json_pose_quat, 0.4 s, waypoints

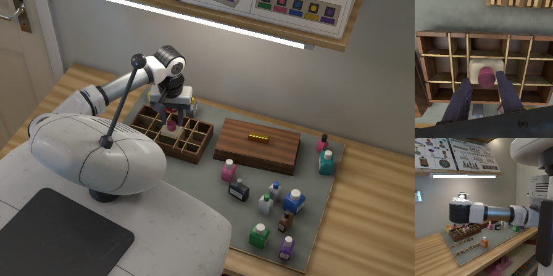R 704 236 100, 0 0 -100, -41 91 0, 35. Base. Camera -230 -414 1303, 58 33 -75, 51 -86 1
{"arm": {"position": [0.704, 0.236, 0.100], "rotation": [0.002, -0.208, 0.978, 0.001], "gripper": 0.035}, "base": [0.000, 0.000, 0.000]}

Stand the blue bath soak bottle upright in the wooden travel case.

{"arm": {"position": [0.692, 0.094, 0.113], "rotation": [0.002, -0.362, 0.932, 0.002]}}
